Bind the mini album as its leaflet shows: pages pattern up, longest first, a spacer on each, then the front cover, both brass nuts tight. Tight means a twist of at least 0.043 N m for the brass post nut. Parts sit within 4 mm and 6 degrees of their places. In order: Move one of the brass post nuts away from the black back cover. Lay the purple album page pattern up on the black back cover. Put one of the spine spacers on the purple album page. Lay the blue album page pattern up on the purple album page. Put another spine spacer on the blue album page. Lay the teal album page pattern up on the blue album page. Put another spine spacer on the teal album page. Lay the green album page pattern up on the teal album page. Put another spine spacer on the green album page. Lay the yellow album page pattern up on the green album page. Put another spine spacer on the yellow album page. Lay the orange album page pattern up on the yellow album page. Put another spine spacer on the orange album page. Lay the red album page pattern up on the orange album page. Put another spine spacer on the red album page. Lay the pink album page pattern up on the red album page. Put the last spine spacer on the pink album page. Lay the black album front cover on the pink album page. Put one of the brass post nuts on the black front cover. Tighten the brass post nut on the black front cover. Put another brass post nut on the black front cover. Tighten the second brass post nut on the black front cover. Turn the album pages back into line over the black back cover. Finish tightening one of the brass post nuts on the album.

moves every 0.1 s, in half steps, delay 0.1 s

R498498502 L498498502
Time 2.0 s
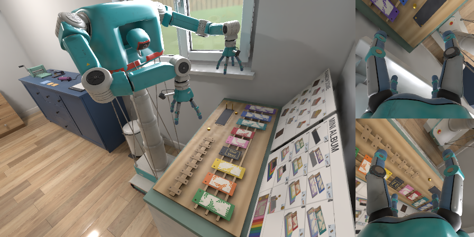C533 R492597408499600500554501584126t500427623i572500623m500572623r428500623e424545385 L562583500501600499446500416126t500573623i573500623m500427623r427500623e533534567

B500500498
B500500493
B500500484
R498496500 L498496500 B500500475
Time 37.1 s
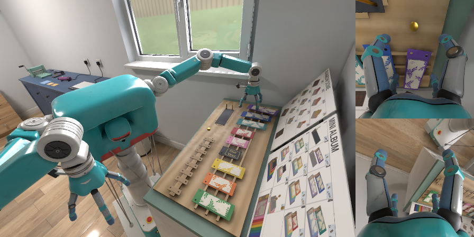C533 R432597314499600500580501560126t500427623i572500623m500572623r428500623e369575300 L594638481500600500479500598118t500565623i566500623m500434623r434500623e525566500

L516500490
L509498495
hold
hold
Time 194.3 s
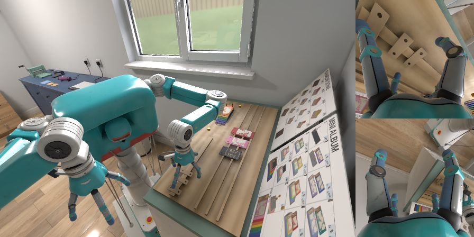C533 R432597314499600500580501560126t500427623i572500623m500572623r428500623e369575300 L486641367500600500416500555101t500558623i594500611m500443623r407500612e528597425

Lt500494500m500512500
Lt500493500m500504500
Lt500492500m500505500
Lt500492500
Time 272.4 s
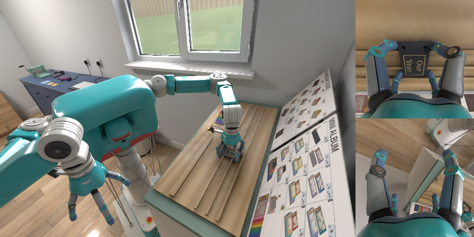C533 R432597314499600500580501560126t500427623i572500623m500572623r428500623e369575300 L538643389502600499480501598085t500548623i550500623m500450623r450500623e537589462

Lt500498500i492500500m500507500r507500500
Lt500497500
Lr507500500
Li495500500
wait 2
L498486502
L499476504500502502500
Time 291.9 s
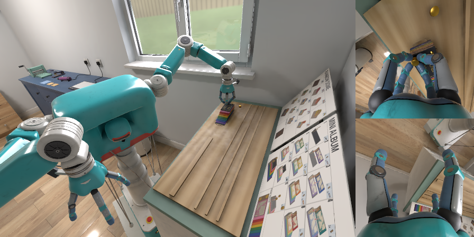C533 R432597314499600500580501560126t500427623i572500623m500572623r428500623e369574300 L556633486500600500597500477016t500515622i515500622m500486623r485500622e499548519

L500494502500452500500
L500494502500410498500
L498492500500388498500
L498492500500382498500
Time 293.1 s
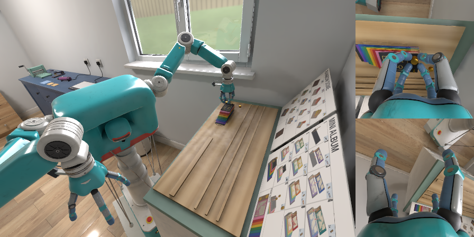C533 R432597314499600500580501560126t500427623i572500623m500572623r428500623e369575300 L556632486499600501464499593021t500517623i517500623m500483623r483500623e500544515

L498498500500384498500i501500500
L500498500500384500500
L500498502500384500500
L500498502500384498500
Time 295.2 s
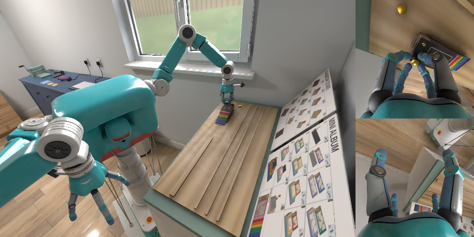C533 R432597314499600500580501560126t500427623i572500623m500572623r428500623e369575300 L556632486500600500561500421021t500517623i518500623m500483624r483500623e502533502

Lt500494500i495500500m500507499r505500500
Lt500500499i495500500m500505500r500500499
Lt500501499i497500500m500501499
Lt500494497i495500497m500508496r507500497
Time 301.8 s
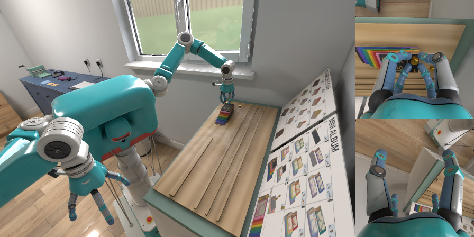C533 R432597314499600500580501560126t500427623i572500623m500572623r428500623e369575300 L556632486500600500468500595023t500518623i518500623m500481623r482500623e500543515

L498498502500384500500
L500496502500384498500
L500496500500384498500
L500498500500384500500
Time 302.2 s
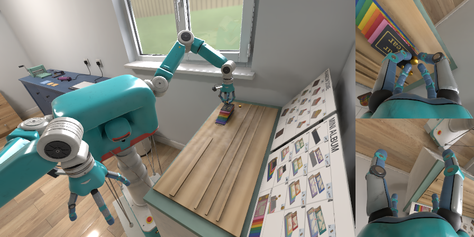C533 R432597314499600500580501560126t500427623i572500623m500572623r428500623e369575300 L556632486499600500407499537023t500518623i518500623m500481623r482500623e500541513

L500498502500384500500
L500498502500384500500
L498496500500384498500
L498498502500382498500
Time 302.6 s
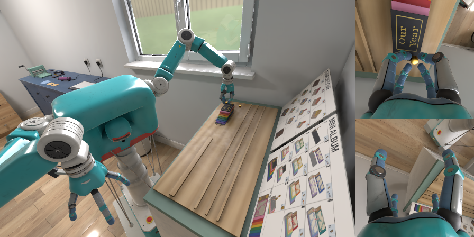C533 R432597314499600500580501560126t500427623i572500623m500572623r428500623e369575300 L556632486499600500411499455023t500518623i518500623m500481623r482500623e501539510

L500498502500384498500
L500498500500384498500
L500500500500384500500
L498502502500384500500
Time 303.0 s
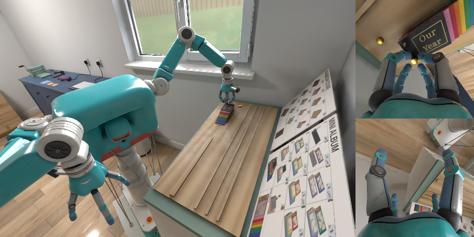C533 R432597314499600500580501560126t500427623i572500623m500572623r428500623e369575300 L556632486500600500477500403023t500518623i518500623m500481623r482500623e501535506

L500502502500384498500
L500500500500404498500
L500498500500446500500
L500498502500482500500
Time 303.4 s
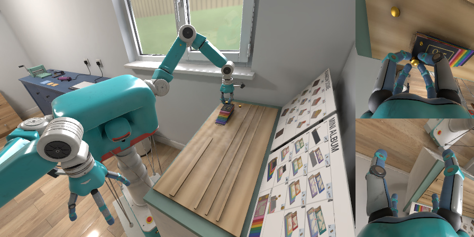C533 R432597314499600500580501560126t500427623i572500623m500572623r428500623e369575300 L556633486500600500555500416023t500518623i518500623m500481623r482500623e503533502

hold
L498498502
Lt500495500i495500500m500504500r505500500
hold
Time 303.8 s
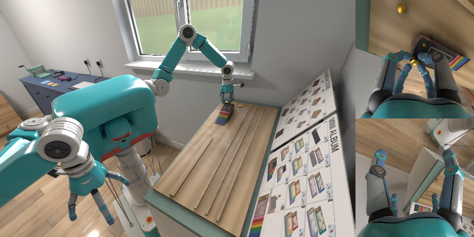C533 R432597314499600500580501560126t500427623i572500623m500572623r428500623e369575300 L556633486500600500561500421023t500518623i518500623m500482623r482500623e503533501

Lt500495500i495500500m500504500r505500500
Lt500495500i495500500m500504500r505500500
Lt500501500i495500500m500504500r506500500
Lt500501499i498500499m500504500r501500499
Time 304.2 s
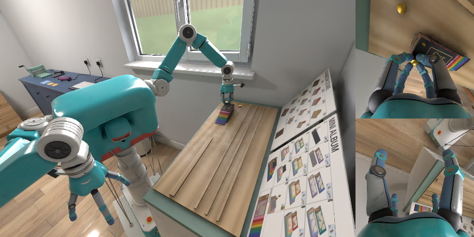C533 R432597314499600500580501560126t500427623i572500623m500572623r428500623e369575300 L556633486500600500561500421014t500513624i513500624m500486623r487500624e503533501

Lt500497499i497500499m500501500r503500499
Lt500493498i492500496m500505497r508500496
Lt500490496i487500493m500510494r514500493
Lt500489494i485500491m500513492r516500491
L498498502t500490495i485500492
Lm500512494
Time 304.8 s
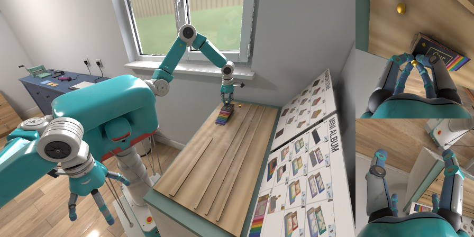C533 R432597314499600500580501560126t500427623i572500623m500572623r428500623e369575300 L556633486500600500561500421010t500512623i511500623m500488622r488500623e503533501

L498496502500518500500i486500493r514500492
L498498502500562500500
L498498502500600500500
L498498502500614502500
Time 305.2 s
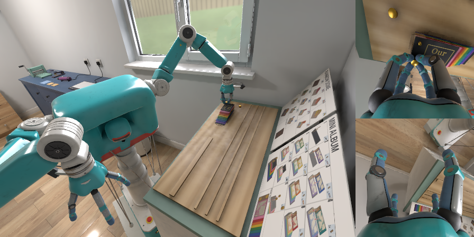C533 R432597314499600500580501560126t500427623i572500623m500572623r428500623e369575300 L556633486501600500535499406010t500512623i512500623m500488622r488500623e503533503

L498498502500616502500
L498498502500614502500
L498498502500616502500
L500498500500618502500
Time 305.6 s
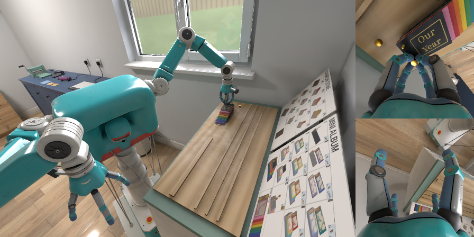C533 R432597314499600500580501560126t500427623i572500623m500572623r428500623e369575300 L556633486500600500452499412010t500512623i512500623m500488623r488500623e502537508

L500498500500616500500
L498498502500616500500t500490495i486499493r514499493
L498498502500616502500i486499493r514499493
L498498502500614502500i486499493r514499493
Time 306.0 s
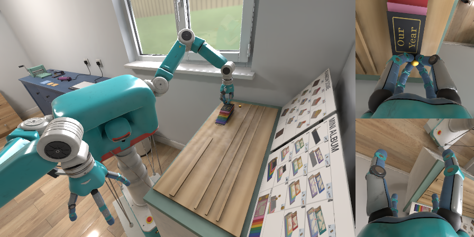C533 R432597314499600500580501560126t500427623i572500623m500572623r428500623e369575300 L556633486500600500402500480010t500511623i511500623m500488623r488500623e501539511

L500498502500616502500i486499492r515499492
L498498502500616500500i486498492r514498492
L500498500500616500500i486498493r514498493
L498498502500616502500i486498493r514498493
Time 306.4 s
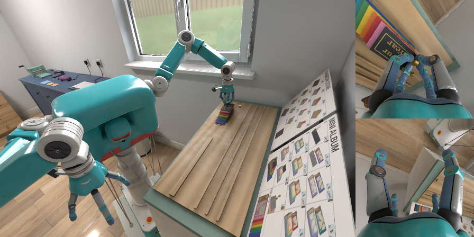C533 R432597314499600500580501560126t500427623i572500623m500572623r428500623e369575300 L556633486500600501421500561010t500511623i511500623m500488623r488500623e501542513

L498498502500618502500i486498493r514498493
L498500502500618500500i486498492r514498492
L500500502500616500500i486498492r514498492
L500498500500616502500i486498492r514498492
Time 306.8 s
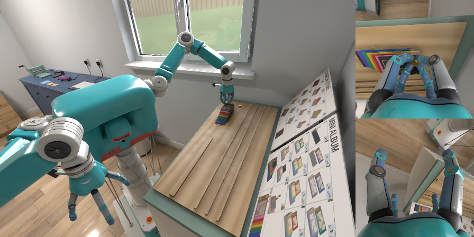C533 R432597314499600500580501560126t500427623i572500623m500572623r428500623e369575300 L556633486500600501495499600010t500511623i511500623m500488623r488500623e500544515

L498498500500616502500i487498493r514498493
L498500502500616502500i487498493r514498493
L498498502500618502500i487498493r514497493
L498500500498616500500i486497493r514497493e496514512
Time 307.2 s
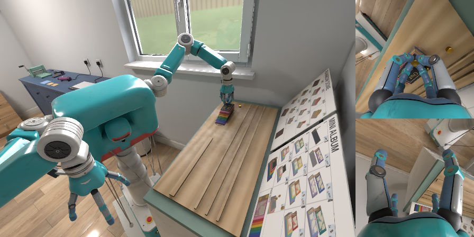C533 R432597314499600500580501560126t500427623i572500623m500572623r428500623e369575300 L556633486500600501572499569010t500512623i511500623m500488623r488500623e500545517

L498500502498616500500i486497493r514497493
L498498502500616502500t500490494i487497493r514497493
L498500500500600502500i486497492r514497493
L498500500500554500500i486497492r514497492
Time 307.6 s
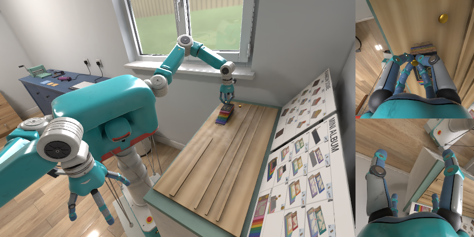C533 R432597314499600500580501560126t500427623i572500623m500572623r428500623e369575300 L556633486501600500600499492010t500512623i511500623m500488623r488500623e499548518

L498498502500516500500i486497493r514497493
Li486497493r514497493
Li486497493r514497493
Lt500494497i491498496m500507497r509498496
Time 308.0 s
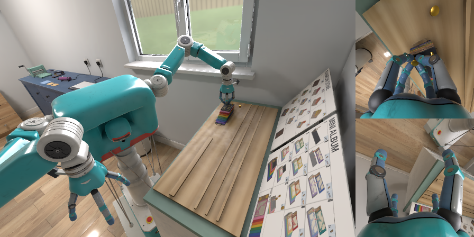C533 R432597314499600500580501560126t500427623i572500623m500572623r428500623e369575300 L556633486501600500597499477010t500512623i511500623m500488623r488500623e499548519

Lt500499499i498500499m500501499r502500499
Lt500501500i501500500m500499500r499500500
Lt500502500i502500500m500497500r498500500
Lt500503500i503500500m500496500r497500500
Lt500504499i506500499m500496500r495500499
Lt500504499
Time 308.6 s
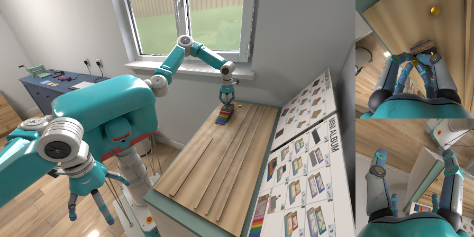C533 R432597314499600500580501560126t500427623i572500623m500572623r428500623e369575300 L556633486500600500597500477016t500515623i514500624m500486623r486500624e499548519

Lt500502500i503500500m500498500
hold
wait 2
L500496500
L498494500500482500500
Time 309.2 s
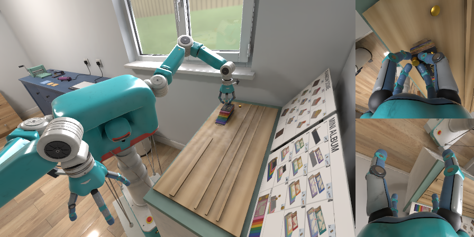C533 R432597314499600500580501560126t500427623i572500623m500572623r428500623e369575300 L556633486500600500597500477022t500518623i518500623m500483623r481500623e499548519

L498494502500438500500
L500494502500402498500
L500492500500388498500
L500492500500384500500
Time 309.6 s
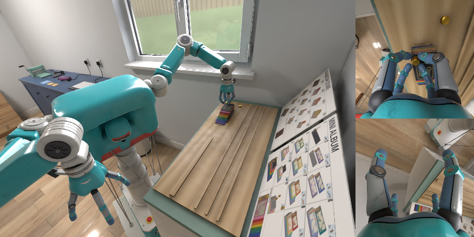C533 R432597314499600500580501560126t500427623i572500623m500572623r428500623e369575300 L556633486501600500599499517022t500518623i518500623m500483623r481500623e499547518

L500496502500384500500e503496496
L500498500500384498500
L498498500500384498500
L498498502500384500500
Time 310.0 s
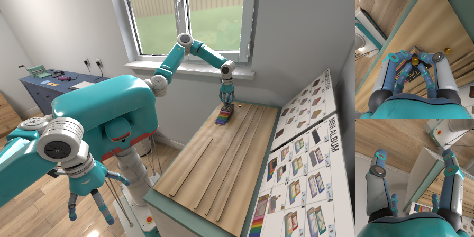C533 R432597314499600500580501560126t500427623i572500623m500572623r428500623e369574300 L556632486501600500551499586022t500518623i518500623m500483623r481500623e499545517

L500498502500384500500
L500498500500384500500
L500498500500384500500
L500496500500384498500
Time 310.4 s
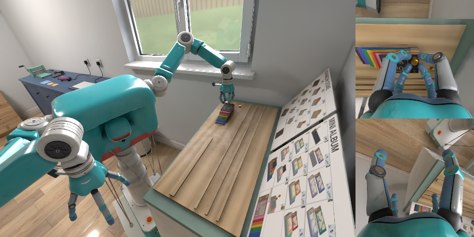C533 R432597314499600500580501560126t500427623i572500623m500572623r428500623e369574300 L556632486500600501468499595022t500518623i518500623m500483623r481500623e500543515

L500498502500384498500
L500498502500382500500
L500496500500384500500
L498498500500384498500
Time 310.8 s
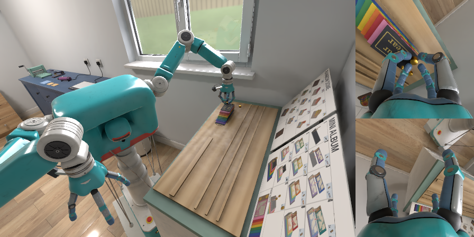C533 R432597314499600500580501560126t500427623i572500623m500572623r428500623e369574300 L556632486499600500407499537022t500518623i518500623m500483623r481500623e501541513

L498498500500384498500
L498498502500384500500
L500496502500382500500
L500496502500384498500e500492490
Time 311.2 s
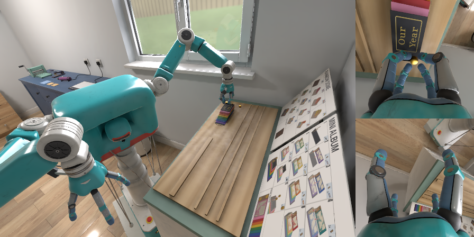C533 R432597314499600500580501560126t500427623i572500623m500572623r428500623e369574300 L556632486499600500411499454022t500518623i518500623m500483623r481500623e501538510

L500496502500384498500
L500498500500384498500
L500500500500384498500
L500502500500384498500
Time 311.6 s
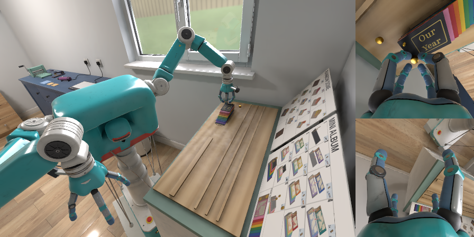C533 R432597314499600500580501560126t500427623i572500623m500572623r428500623e369575300 L556632486500600500477500403022t500518623i518500623m500483623r481500623e501536507

L498502502500384500500
L498502502498402500500
L500500500500446498500
L500498500500482500500
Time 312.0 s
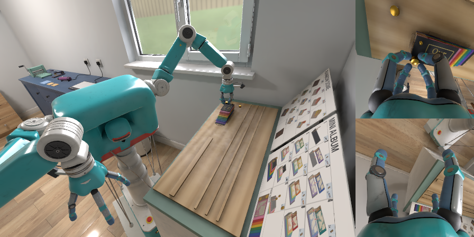C533 R432597314499600500580501560126t500427623i572500623m500572623r428500623e369575300 L556633486500600499555499416022t500518623i518500623m500483623r481500623e502533502

L500498502500498500500
hold
hold
Lt500495500i494500499m500504500r504500500
hold
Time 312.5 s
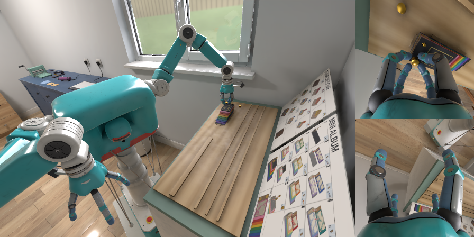C533 R432597314499600500580501560126t500427623i572500623m500572623r428500623e369575300 L556633486500600500561499421022t500518623i518500623m500483623r481500623e503533502

Lt500495500i495500500m500504500r504500500
Lt500497500i496500500m500504500r505500500
Lt500500499i495500500m500504500r505500500
Lt500501500i499500500m500504500r505500500
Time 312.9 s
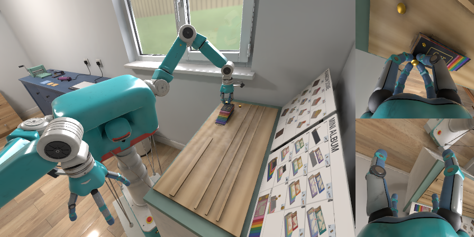C533 R432597314499600500580501560126t500427623i572500623m500572623r428500623e369575300 L556633486500600500561499421014t500514624i513500623m500487623r486500623e503533502

Lt500496498i496500498m500503498r503500498
Lt500492497i491500495m500507496r508500495
Lt500489495i486500492m500511493r512500492
Li486500492m500512493r513500493
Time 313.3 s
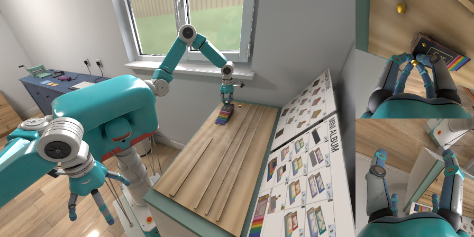C533 R432597314499600500580501560126t500427623i572500623m500572623r428500623e369575300 L556633486500600500561499421011t500513623i512500623m500488623r487500623e503533502

hold
Lm500511494r512500494
L498496502500518500500
L498496502500562500500
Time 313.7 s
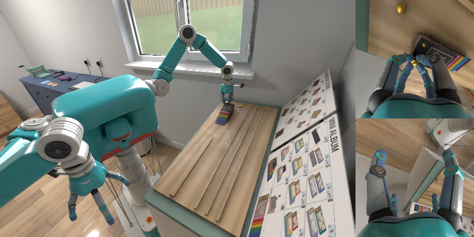C533 R432597314499600500580501560126t500427623i572500623m500572623r428500623e369575300 L556633486500600500560499420010t500513623i511500623m500489622r488500623e503533502

L498496502500598502500
L498498502500614502500
L500498500500616500500
L498498500500616500500
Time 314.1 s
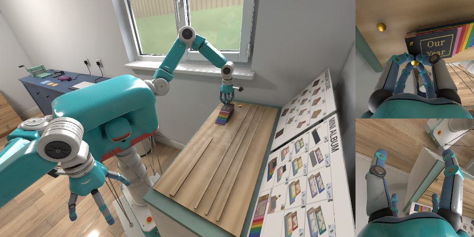C533 R432597314499600500580501560126t500427623i572500623m500572623r428500623e369575300 L556633486500600499493499400010t500512623i511500623m500489622r488500623e502535506

L498498502500616502500
L498498502500616502500
L500496502500616502500
L498496502500616500500
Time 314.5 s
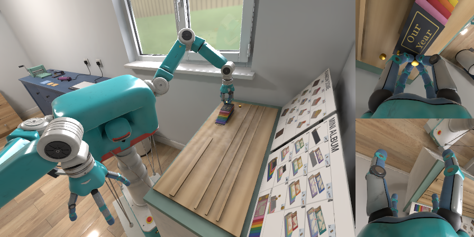C533 R432597314499600500580501560126t500427623i572500623m500572623r428500623e369575300 L556633486499600500420499440010t500512623i511500623m500489622r488500623e501539510

L498498502500616500500
L498498502500616502500
L500498500500618502500
L500498500500616500500i488501493r512501493
